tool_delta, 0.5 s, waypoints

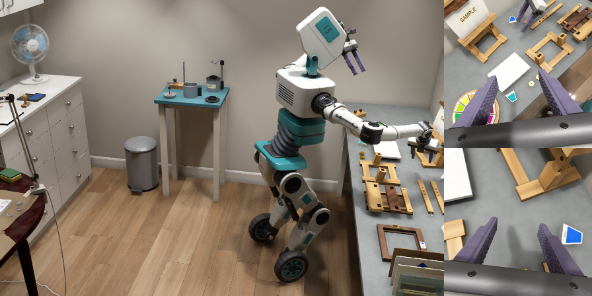R 1012 1099 2080, 31 82 47, 83 1 -55, 70. L 735 756 2409, 45 77 -46, -72 0 -70, 70. Base. Camera 1958, 1 45 89, 100 -1 0

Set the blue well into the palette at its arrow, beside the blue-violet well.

R497622533494498508500 L500500500500500500500 B500500500
